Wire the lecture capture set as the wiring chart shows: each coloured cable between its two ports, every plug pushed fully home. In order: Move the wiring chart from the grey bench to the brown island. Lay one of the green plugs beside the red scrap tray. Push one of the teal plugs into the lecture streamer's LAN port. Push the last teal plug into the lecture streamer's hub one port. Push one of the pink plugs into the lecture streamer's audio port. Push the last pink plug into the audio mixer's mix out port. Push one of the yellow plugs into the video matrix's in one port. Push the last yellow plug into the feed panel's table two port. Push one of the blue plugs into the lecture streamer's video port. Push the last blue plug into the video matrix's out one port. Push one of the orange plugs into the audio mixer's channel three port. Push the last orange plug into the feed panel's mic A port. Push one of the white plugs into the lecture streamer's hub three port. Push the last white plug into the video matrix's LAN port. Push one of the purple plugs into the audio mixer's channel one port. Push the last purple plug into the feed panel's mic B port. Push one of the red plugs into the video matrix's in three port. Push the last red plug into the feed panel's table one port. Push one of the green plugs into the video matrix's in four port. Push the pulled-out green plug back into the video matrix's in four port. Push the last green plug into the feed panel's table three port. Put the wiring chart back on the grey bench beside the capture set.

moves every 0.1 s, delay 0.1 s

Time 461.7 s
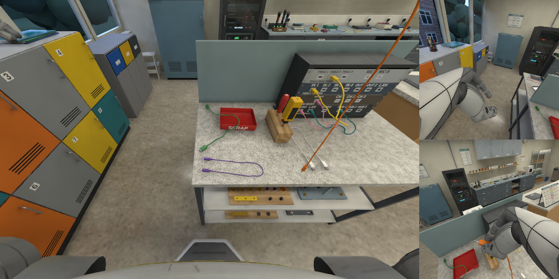C548 R585496340453574548572500570002t516535635i518558636m507549567r489547560e645503246 L397517343554576536556500417012t515469634i516430635m507453580r489456571e352519233 E500548

Rt507516495 B499533499
Rt507516495 B499529499
Rt507515496 B500525500
Rt507515496 B500520500
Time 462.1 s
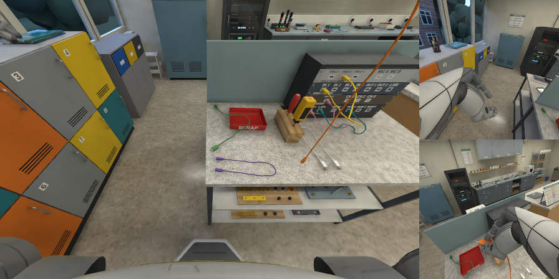C548 R585497340453574548572500570002t516535634i518558636m507549567r489547560e646503245 L397517343554576536556500417012t515469634i516430635m507453580r489456571e353519233 E500548

Rt507515496 B500515500
Rt507515495 B499510500
Rt507515495 B500506500
R503500498t507515495 B500503498
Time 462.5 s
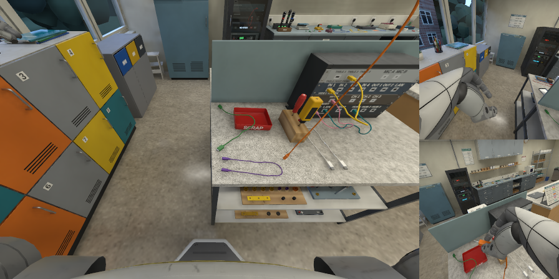C548 R585497340453574548572500570002t516535634i518558636m507549567r489547560e646503245 L397517343554576536556500417012t515469634i516430635m507453580r489456571e352519233 E500548

Rt507515496 B500504494
Rt507515496 B500508488
Rt507515496 B500514480
Rt507515496 B500519473
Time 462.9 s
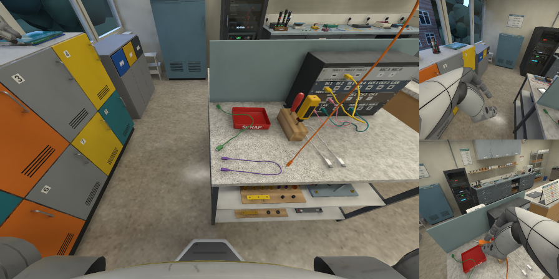C548 R585497340453574548572500570002t516535634i518558636m507549567r489547560e644503247 L396516343553576536556500417012t515469634i516430635m507453580r489456571e351519232 E500548

Rt507515496 B500524466
Rt507515496i503484494 B501528459
Rt507515496 B501532453
Rt507515495 B501537447
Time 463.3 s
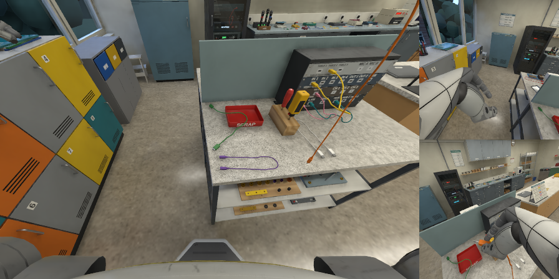C548 R585497340453574548572500570002t516535635i519558636m507549567r489547560e646503248 L397517343553576536556500417012t515469634i516430635m507453580r489456571e352519231 E500548

Rt507515495 B501541442
Rt507516495i501484493 B502544436
Rt507515496 B503547431
Rt507515495 B503551427
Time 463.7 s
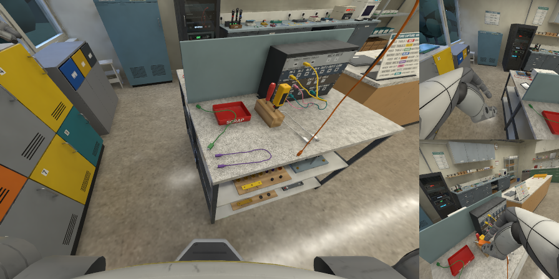C548 R585497340453574548572500570002t516535634i518558636m507549567r489547560e646503249 L397517343553576536556500417012t515469634i516430635m507453580r489456571e353519230 E500548

Rt507515496 B503554423
Rt507516495i503485494 B503555420
Rt507516495 B504557417
Rt507516495 B504559415
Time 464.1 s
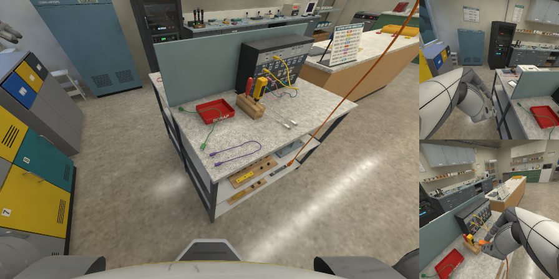C548 R585497341453574548572500570002t516535634i518558636m507549567r489547560e645503246 L397517343553576536556500417012t515469634i516430635m507453580r489456571e351519234 E500548

Rt507516496i502484494 B504560413
Rt507515496 B504561412
Rt507515495 B504561412
Rt507515495 B504561411
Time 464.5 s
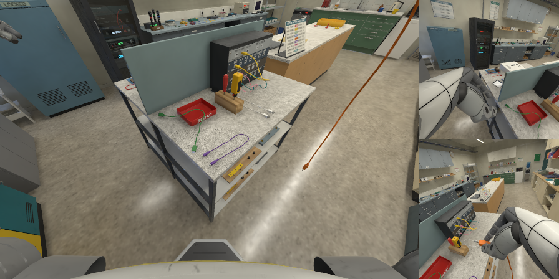C548 R585497341453574548572500570002t516535635i518558636m507549567r489547560e645503246 L397517343553576536556500417012t515469634i516430635m507453580r489456571e351519234 E500548

Rt507516495 B504560412
Rt507516496 B504560413
Rt507516496 B504559415
Rt507516496 B504557418
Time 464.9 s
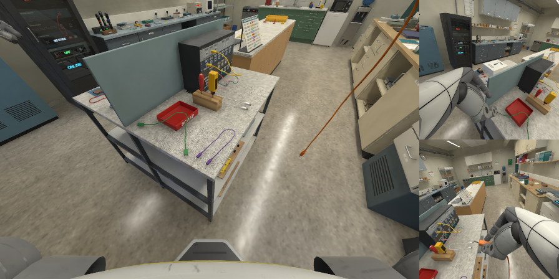C548 R585497341453574548572500570002t516535635i518558636m507549567r489547560e647503250 L397517343553576536556500417012t515469634i516430635m507453580r489456571e354519229 E500548

Rt507519494i503481492m500499501 B503555421
Rt507515495i503484493 B503552424
Rt507515495i501483492 B502549428
Rt507515495i498483492 B502547433
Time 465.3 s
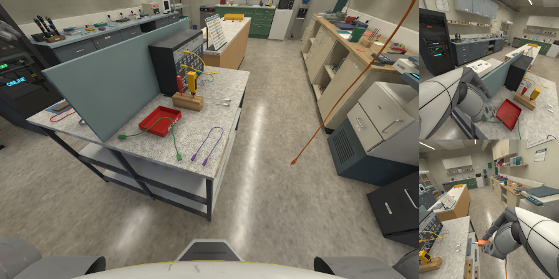C548 R585497341453574548572500570001t516535635i521557636m507548568r489547560e647503250 L397517343554576536556500417012t515469634i516430635m507453580r489456571e354519230 E500548

Rt507516495i501484493 B502544438
Rt508518495 B502540443
Rt508518495 B501535448
Rt507516495i502486494 B501531454
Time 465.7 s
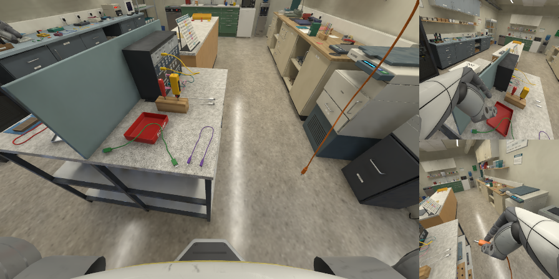C548 R585497341453574548572500570002t516535635i518557635m507548568r489547560e647503248 L397517343554576536556500417012t515469634i516430635m507453580r489456571e353519231 E500548

Rt507516495i503485494 B501527461
Rt507516495 B501523468
Rt507516495 B500518475
Rt507515496 B500512482
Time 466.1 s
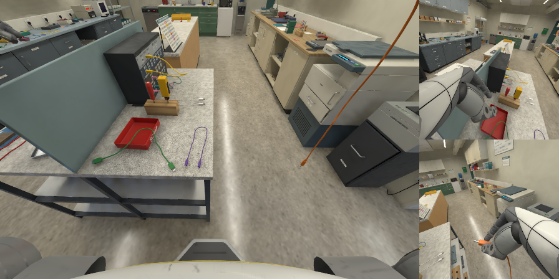C548 R585497340453574548572500570001t516535634i518558636m507548568r489547560e645503245 L397517343554576536556500417012t515469634i516430635m507453580r489456571e351519233 E500548

Rt507515496i502484494 B500507489
Rt507515496 B500504495
Rt507516495 B499506499
Rt507516495 B499512500
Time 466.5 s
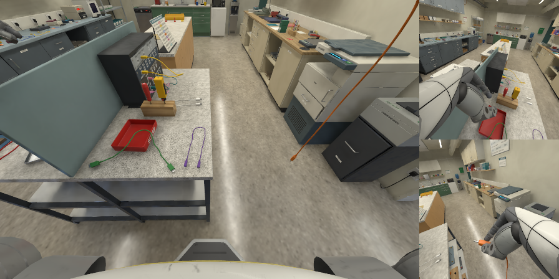C548 R585497340453574548572500570002t516535635i518558636m507548568r489547560e644503245 L397517343553576536556500417012t515469634i516430635m507453580r489456571e350519233 E500548

Rt507516495 B498520500
Rt507517495i503483493 B498528500
Rt508520493i504480491 B497537501
Rt507518494i503482492m500500499 B496544500
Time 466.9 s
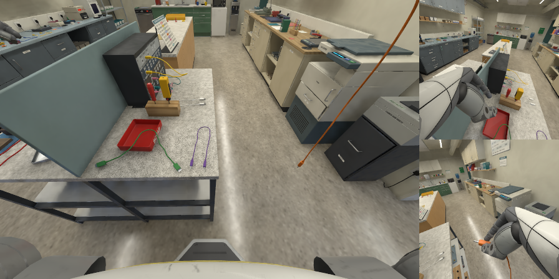C548 R585497340453574548572500570001t516535635i518557636m507548568r489547560e644502246 L396516343553576536556500417012t515469634i516430635m507453580r489456571e350519233 E500548

Rt507516495i503485494 B496551500
Rt507516495 B496556500
Rt507516496i502484494 B495562500
Rt507515495 B494566500
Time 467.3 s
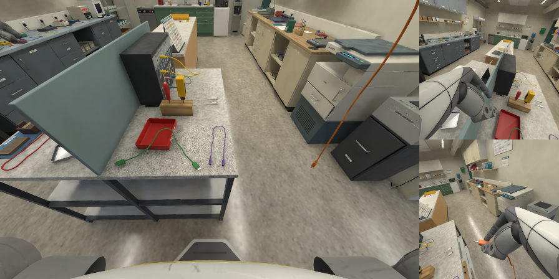C548 R585497340453574548572500570001t516535634i518558636m507548567r489547560e647503246 L397517343553576536556500417012t515469634i516430635m507453580r489456571e354519233 E500548

Rt507515495 B494570500
Rt507517495i503483493 B494571500
Rt507516496i503484494 B494573500
Rt507516496 B494573500
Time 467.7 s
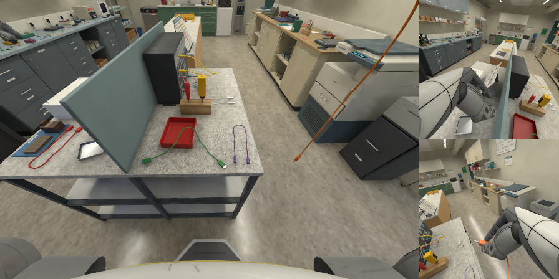C548 R585497340453574548572500570002t516535634i518558636m507548567r489547560e649503246 L397517343553576536556500417012t515469634i516430635m507453580r489456571e355519234 E500548

Rt507516495 B494573500
Rt507515495i502484493 B494571500
Rt507515495 B494568501
Rt507515495 B494564501
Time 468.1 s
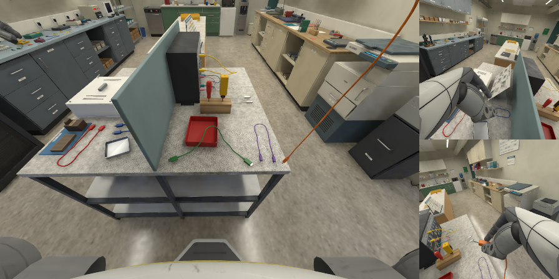C548 R585497340453574548572500570002t516535635i518557636m507548567r489547560e649503246 L397517343554576536556500417012t515469634i516430635m507453580r489456571e355519234 E500548

Rt507516496 B495560500
Rt507516496 B496555500
Rt507516496 B496549500
Rt507516495 B497541500
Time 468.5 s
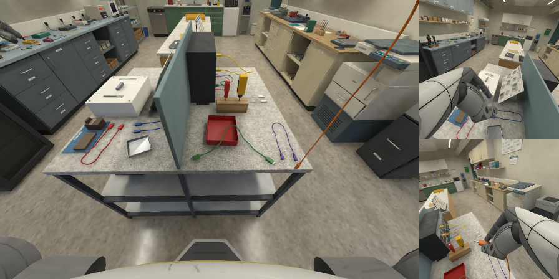C548 R585497340453574548572500570002t516535635i518557636m507548567r489547560e648503246 L397517343554576536556500417012t515469634i516430635m507453580r489456571e354519234 E500548

Rt507516495 B497534500
Rt507516495 B498526500
Rt507516495 B498518500
Rt507516495 B499509500
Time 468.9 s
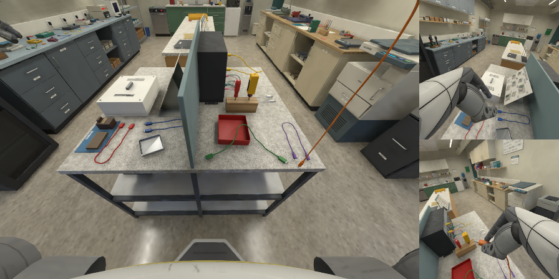C548 R585497340453574548572500570002t516535635i518558636m507548567r489547560e647503246 L397517343554576536556500417012t515469634i516430635m507453580r489456571e353519234 E500548

Rt507516495
Rt507516495
Rt507516496
Rt507516496
